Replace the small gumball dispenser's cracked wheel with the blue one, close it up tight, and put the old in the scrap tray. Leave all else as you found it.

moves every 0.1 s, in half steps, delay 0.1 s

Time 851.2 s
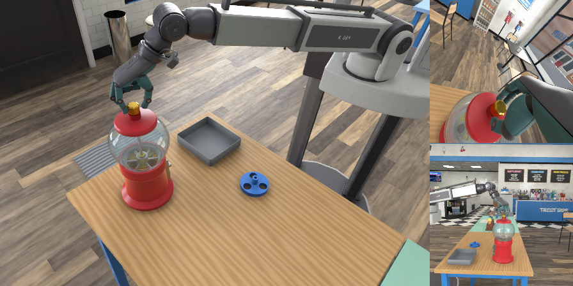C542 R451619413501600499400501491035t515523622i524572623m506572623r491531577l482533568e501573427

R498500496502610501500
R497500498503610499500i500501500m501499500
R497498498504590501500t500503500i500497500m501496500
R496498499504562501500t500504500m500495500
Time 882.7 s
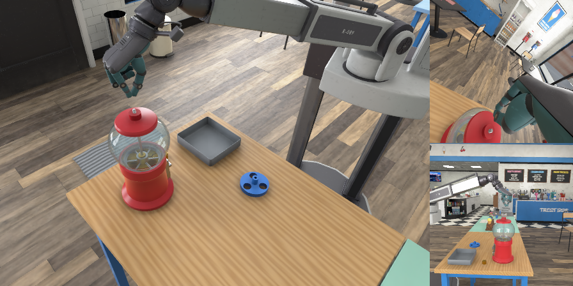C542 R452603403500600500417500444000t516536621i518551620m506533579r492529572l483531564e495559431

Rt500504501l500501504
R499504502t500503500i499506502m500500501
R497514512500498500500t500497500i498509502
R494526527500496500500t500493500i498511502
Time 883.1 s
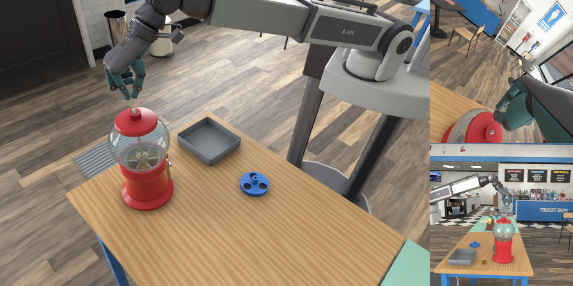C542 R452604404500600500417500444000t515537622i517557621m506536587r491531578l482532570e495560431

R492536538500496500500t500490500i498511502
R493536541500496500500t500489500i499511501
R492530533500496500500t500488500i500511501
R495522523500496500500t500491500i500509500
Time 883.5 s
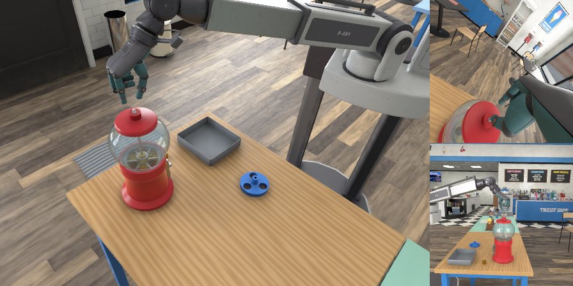C542 R451612412500600500419500441014t515525622i515571623m506536587r491531578l482532570e494567439

Ri500505500
R500502500
hold
hold
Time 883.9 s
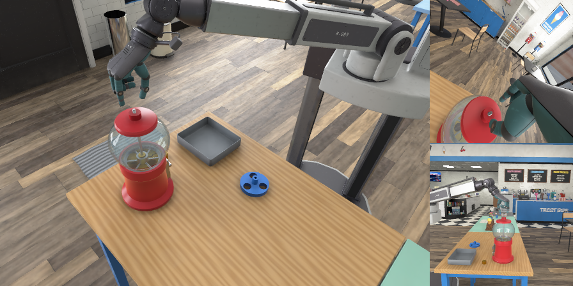C542 R450613413500600500420500440022t515519622i515576623m506536587r491531578l482532570e494568440

hold
R501524498
R501546498t500503500i500495500
R501552498t500506500i500491500
R501546498t500509500i500489499
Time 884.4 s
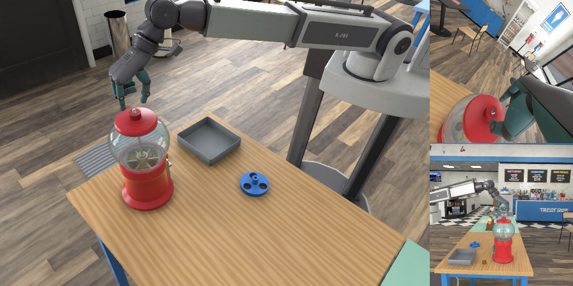C542 R450620413500600500420500440019t515521622i515573623m506536587r491531578l482532570e494575440

R501528498t500511500i501489499
Rt500511500i500499500
Rt500502499i501497500
Rt500506497i501491499m500499497r500499497l501500499
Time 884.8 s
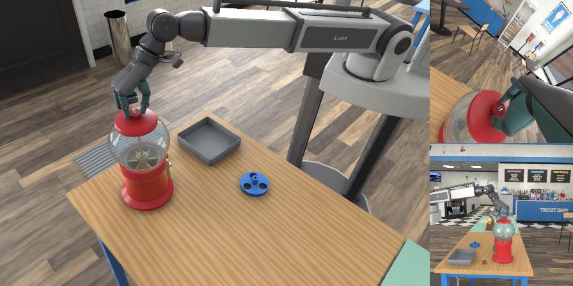C542 R451624413500600500420500440010t515527623i515569623m506536587r491531578l482532570e494578440

Rt501511495i502484497m500498496r500499496l501499496
Rt501513496i502484497m500498496
R501500498t501515496i502484497m500498496r500499496l501499496
Rm501498496r500499496l501500496
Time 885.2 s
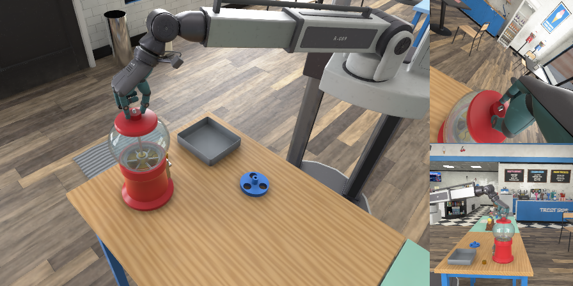C542 R450625413500600500420500440009t515527622i515567623m506534583r491531575l483531566e494578440

Rm501499496r500499496l501500496
Rm500499496r500499496l501500496
R501490498t502515495m500499496r500499496l501500496
R501472498m500499496r500499496l501500496
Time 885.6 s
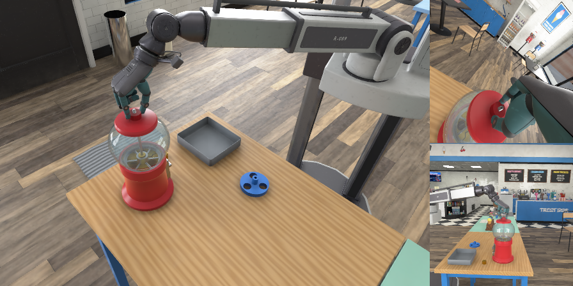C542 R450624413500600500420500440008t515527622i515567623m507533578r491529571l483531561e494577440

R501456498m500499496r500499496l500500497
R503448499m500499496r500500496
R503450499
R500458500m500500497r500500497
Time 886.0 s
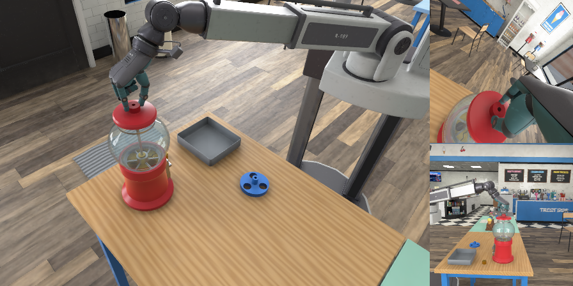C542 R450617413500600500420500440008t515526622i515566623m507532574r492528567l483531557e494571440

R500470500
R499484497
R499496497
hold
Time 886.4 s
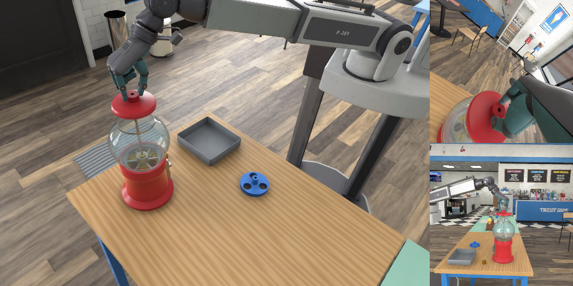C542 R451610413500600500420500440008t515526622i515565623m507532571r492528565l483531557e494565440

hold
hold
R506488473500502500500
R510476444500504500500t503516495i502488497m500501499r500501497
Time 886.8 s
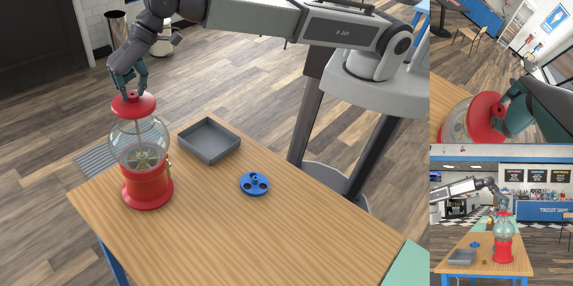C542 R451610413500600500420500440008t515526622i515565623m507532571r492528565l483531557e494565438

R514470421500506500500
R518470404500506500500
R520476396500506500500
R520486396500508500500
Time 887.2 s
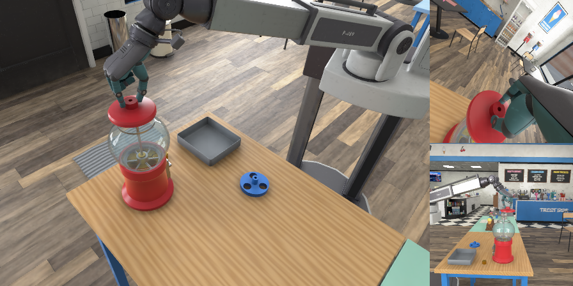C542 R454604395500600500417500444008t516527622i515566623m507533570r492529564l483531556e497560421

R518506399500508500500
R518528404500508500500
R513558425499508502500
R511584447499508502500
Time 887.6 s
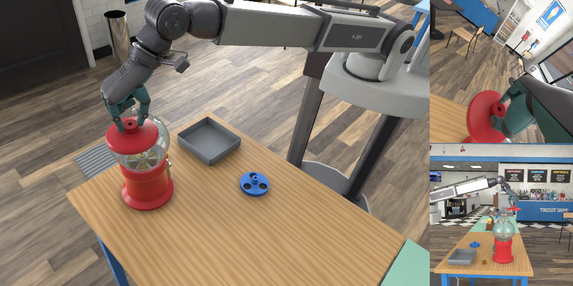C542 R457606376501600501414501449008t516527622i516566623m507533570r492529564l483531556e500562405

R506600468500508500500
R503602481500508500500
R501604491500510500500
R501604496500508500500
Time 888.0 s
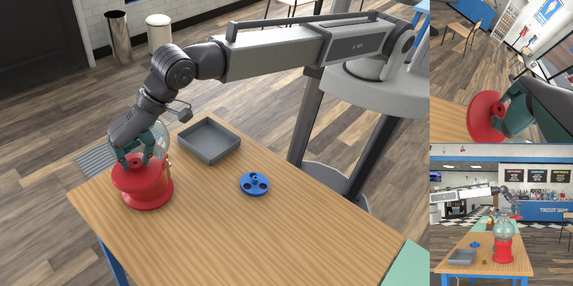C542 R459630367500600501411500455008t516527622i516566623m507533570r492529564l483531556e503585396

R501604498500508500500
R501604498500508500500
R500604500499506502500
R500604500499506502500
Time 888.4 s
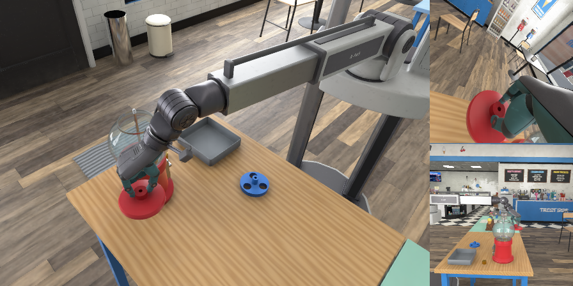C542 R459650367500600500408501460008t516527622i516566623m507533570r492529564l483531556e503600395

R502604501500508500500
R500604500500508500500
R500602500500508500500
R500596500500506500500
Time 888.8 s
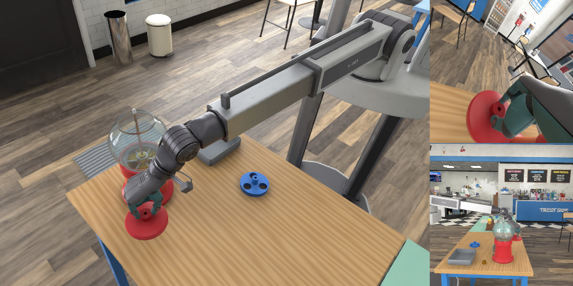C542 R459674367500600500406500465008t516527622i516566623m507533570r492529564l483531556e504620394

R500586500500506500500
R500572500t502512497i501489498r500500499
R500552500500502500500t500504499i500496499
R500534500t500499500i500501500r499500500l500500499
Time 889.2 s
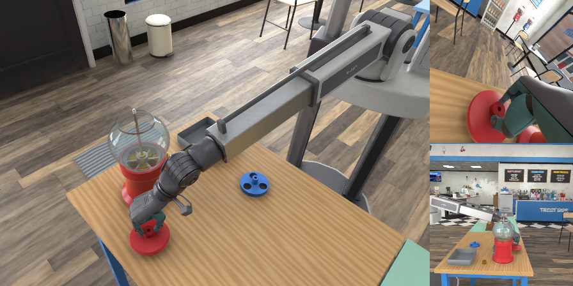C542 R459695367500600500405500469009t516527622i515567623m507533570r492529564l483531556e504640393

R501514498r499500500l500500499
Rt500499500r500500499l500500501
Rt500499500i500501500r501500500l500500501
Rt500497500i500503500
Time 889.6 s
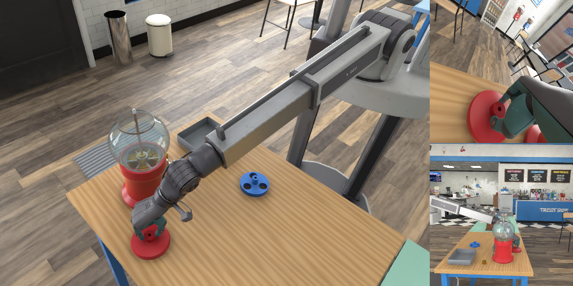C542 R459698367500600500405500469011t516525622i515569623m507533570r492529564l482531556e504641393

Rt500494500i500507500m500500504r500500503l500500502
Rm500501506r499501506l500500508
R499500502m499502511l500500510
Rm500502507l500500505
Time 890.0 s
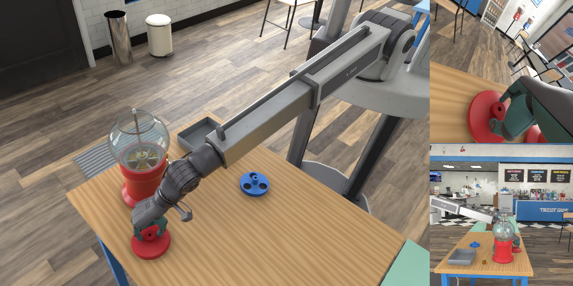C542 R459698367500600500405500469020t516520622i515575623m507533575r492529569l482531561e504641393

Rm500503505r500500505l500501507
Rm500501506r500500505l500501506
Rm499501506
Rt499500500r500501502
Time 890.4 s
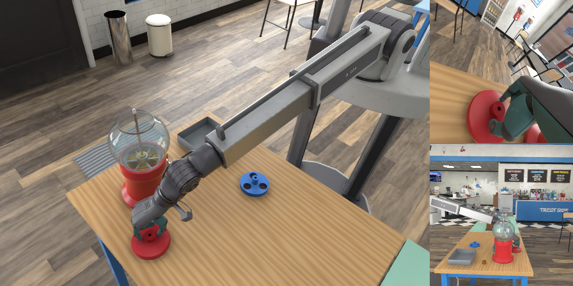C542 R459698367500600500405500469022t516519622i515576623m507536584r492530576l482531568e504641393

R500484500m500501502r500501501l500501502
R500456500r500501501
R499430502
R499410504500498500500
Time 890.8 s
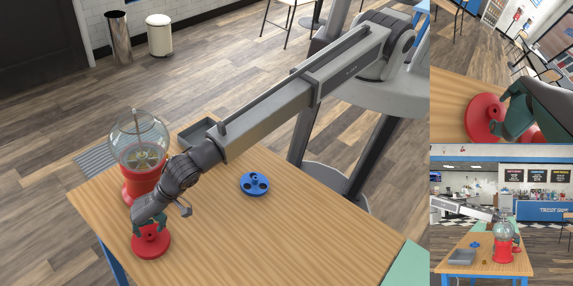C542 R459692367500600500405500469023t515519622i515576623m506536587r492531578l481532570e504638393

R498400506
R497396508500498500500
R499394509500498500500
R499394509500498500500
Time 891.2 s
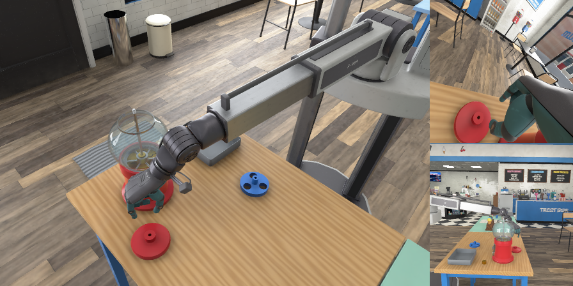C542 R459669369500600500405500468023t515519622i515576623m506536587r492531578l481532570e504619395

R497394512500496500500
R495396518
R494398527
R493400536501498498500
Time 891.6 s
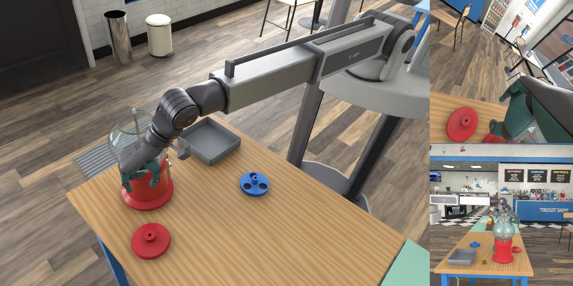C542 R458646372500600500406500466023t515519622i515576623m506536587r492531578l481532570e504599399

R490408548501496498500
R488416559
R486424572500498500500
R485434581500498500500
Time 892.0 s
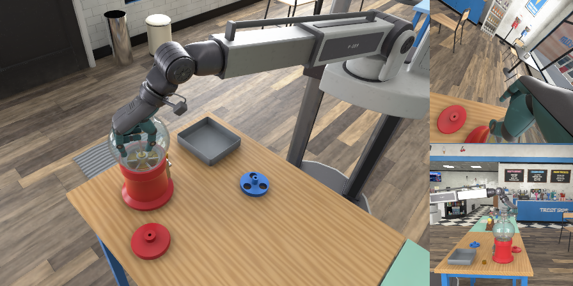C542 R456624386500600500407500464023t515519622i515576623m506536587r492531578l481532570e502577412

R482448589500498500500
R482460593500498500500
R483472584502498501500
R486484565
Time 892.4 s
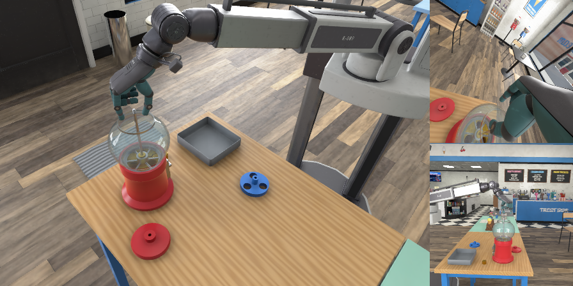C542 R452615406500600500407500462023t515519622i515576623m506536587r492531578l481532570e499570429

R491494539
R497498515
hold
R499500497
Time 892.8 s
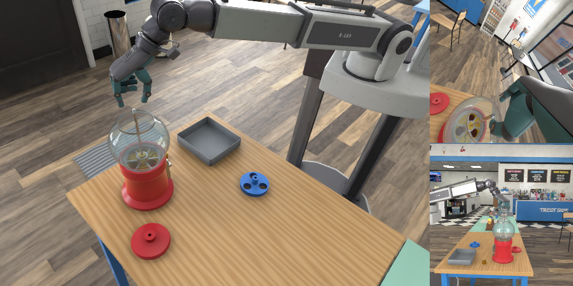C542 R451614412500600500407500462023t515519622i515576623m506536587r492531578l481532570e498569434

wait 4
R499502497
hold
hold
hold
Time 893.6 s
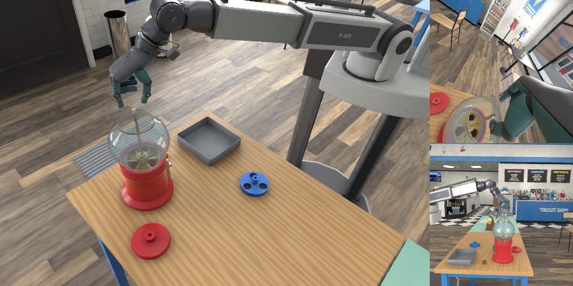C542 R451614411500600500407500462023t515519622i515576623m506536587r492531578l481532570e498569434

Rt500499501i500504500m500500501
Rt500486502i500519497m499509511r499503505l500501502
Rt498467499i501538489m497537526r496522527l498507515
Rt499454489i504544481m497571523r494559536l491538532
Rt500459481i506534480m499581504r494583521l487574519
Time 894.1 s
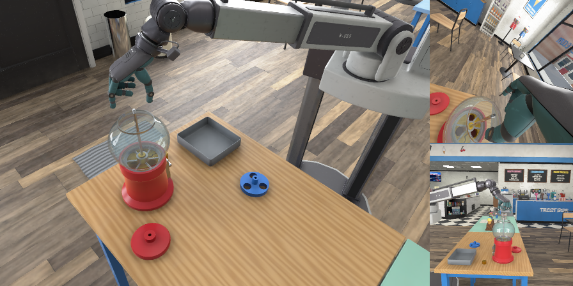C542 R451614411500600500407500462089t513488622i517611613m503572613r488553605l479542588e498569434

Ri505519486m501559491r498572499l489578494
Rt501490490m501529489r502541488l495554476
Rm500510494r503519490l499523480
Ri500501499r502511493l500508490
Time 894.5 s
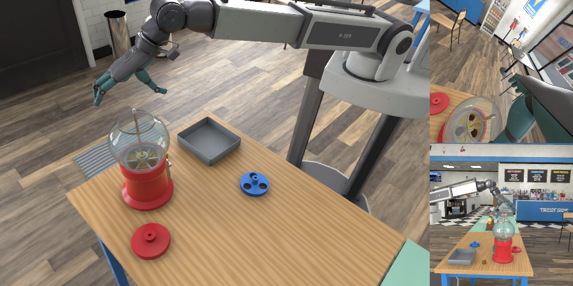C542 R451614411500600500407500462093t515464606i521630600m504630604r486624605l468619583e498569434

R501512498t500503502i500495504m500497504r501499502l503494507
R501536498500498500500t500507504i500492507m500492508r500492507l504490511
R501552498t500509507i500489509m500489509r500488510l503490511
R501556498t500511508i500489509m500489509r500489509l501496504
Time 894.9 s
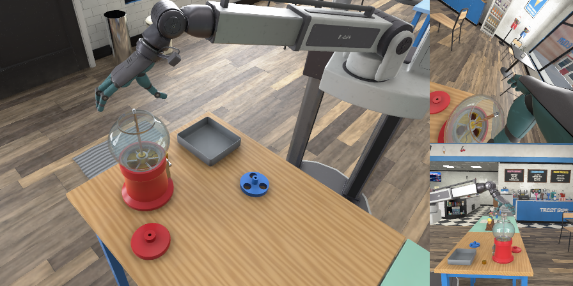C542 R451621411500600500408500461093t515469609i521623606m504624610r488622609l471614589e498575434

R501552498t500512507i500489508m500489508r500489508l500496504
R499548497t500511506i500489508m500489508r500489507l500494505
R499536497t500508505i500489507m500489507r500489505l500491507
Rt500506502i500489506m500489505r500489503l500491506
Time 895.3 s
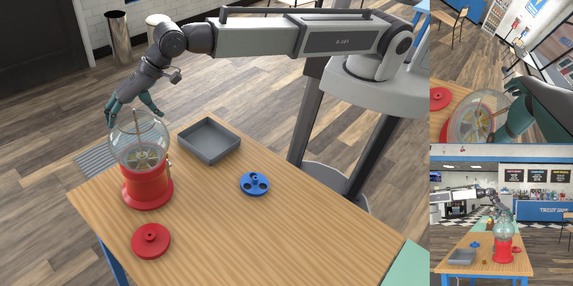C542 R451630411500600500408500461093t515482619i521611615m504612619r488610617l471608594e498582434

R501502498t500504501i500489504m500489502r500489501l500491505
Rt500498499i500495502m500495501r500497500l500496503
Rt500500501m500497500r500497500l500500501
Rt500502502i500504499m500499501r500495500
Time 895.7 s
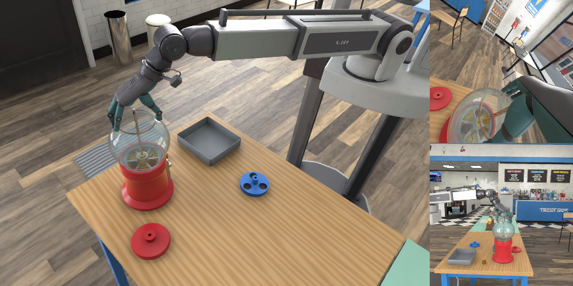C542 R451631411500600500408500461093t515485619i521601620m504602622r488600619l471599600e498584434

Rt500506503l501499500
Rt500507501r500494500l501497502
Rt500507501r500501500l500499501
Rt500506501i500497501m500499500
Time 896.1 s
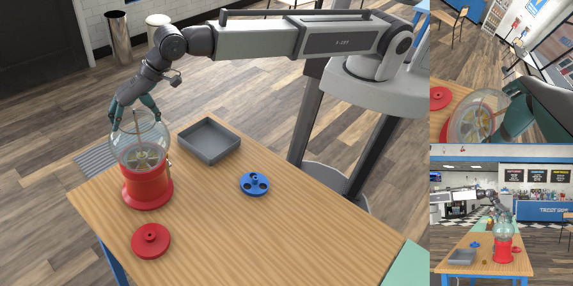C542 R451631411500600500408500461093t515490621i521604619m504601623r488596619l472598600e498584434

Rt500518503i500491503m500495501l500499501
Rt500529503i499486504m500491501
Rt500532501i499486503m500489501r500497501
Rt500532500i499486503m500487500r500491501l500499501
Rl500498501
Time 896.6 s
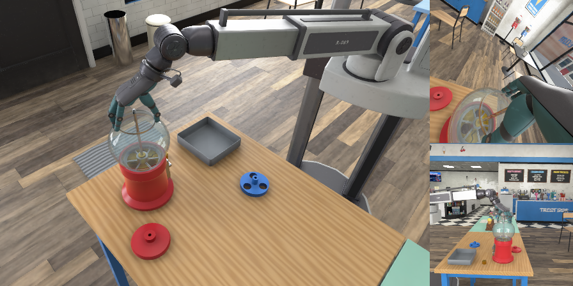C542 R451631411500600500408500461092t516493623i521600620m504601623r487597619l472597601e498584434

Rr501492501
Rr501495501
hold
R500496500
R500472500t499533501i500487503m500489501r501494501
R501444498
R499420497
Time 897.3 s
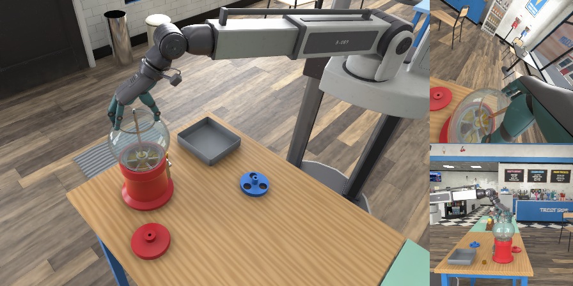C542 R451627411500600500408500461092t516493622i521599620m504601623r487597619l472595602e498579434

R499408497
R501404498
R501406498
R498406499
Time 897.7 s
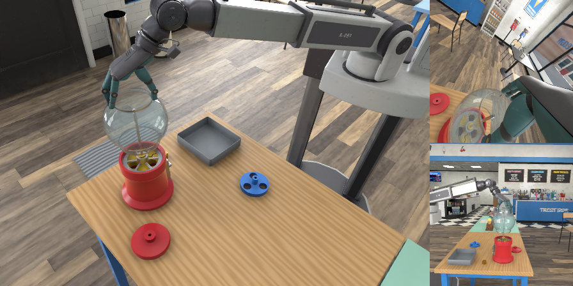C542 R451611411500600500408500461092t516492622i521599621m504600623r487596619l472595602e498566434

R498406499t498533500r501494501
R501406498
R503408495
R512420482500496500500
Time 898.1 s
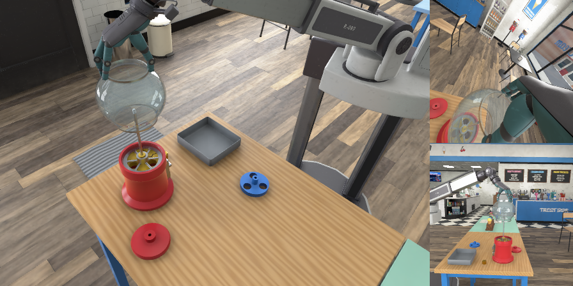C542 R451590411500600500408500461092t515493622i521599621m504600623r487597619l472595602e497548434

R525436462500492500500
R542466436500490500500
R554500421500490500500
R558530416500490500500
